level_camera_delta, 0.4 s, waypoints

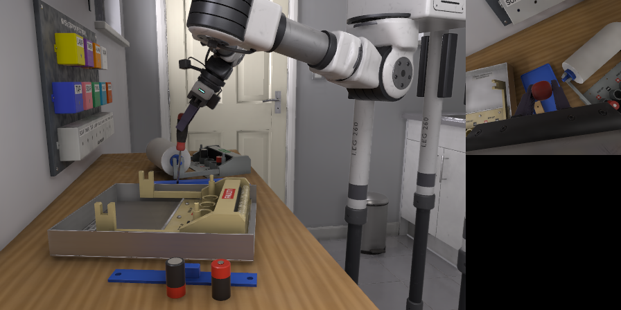R -131 108 996, -56 83 3, 7 0 100, 32. Base. Camera 278, 0 19 98, 100 1 0

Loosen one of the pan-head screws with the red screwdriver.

R498504501497500456497
